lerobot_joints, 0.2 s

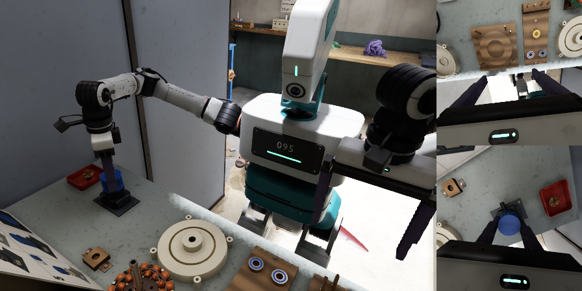R joints 137 64 -121 93 -70 101 -119, 433 -399 80, 0 0 -100, -56 -83 0, 56. L joints 155 39 -123 96 137 -99 46, 382 219 198, 0 0 -100, 0 -100 0, 128. Torso joints 196. Base. Camera 805 194 574, -73 -46 -51, -54 84 2
{"right_j1.pos": 137.3, "right_j2.pos": 63.5, "right_j3.pos": -121.4, "right_j4.pos": 93.5, "right_j5.pos": -69.9, "right_j6.pos": 100.9, "right_j7.pos": -119.5, "right_grip.pos": 44, "left_j1.pos": 154.5, "left_j2.pos": 38.6, "left_j3.pos": -123.3, "left_j4.pos": 95.6, "left_j5.pos": 137.3, "left_j6.pos": -99.5, "left_j7.pos": 46.1, "left_grip.pos": 100, "t1.pos": 195.6, "forward.pos": 0.0, "left.pos": 0.0, "turn_left.pos": 0.0}

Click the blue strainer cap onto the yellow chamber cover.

{"right_j1.pos": 137.3, "right_j2.pos": 63.2, "right_j3.pos": -121.2, "right_j4.pos": 93.0, "right_j5.pos": -69.7, "right_j6.pos": 101.1, "right_j7.pos": -119.6, "right_grip.pos": 57, "left_j1.pos": 154.5, "left_j2.pos": 38.7, "left_j3.pos": -123.3, "left_j4.pos": 95.7, "left_j5.pos": 137.3, "left_j6.pos": -99.4, "left_j7.pos": 46.1, "left_grip.pos": 100, "t1.pos": 195.9, "forward.pos": 0.0, "left.pos": 0.0, "turn_left.pos": 0.0}
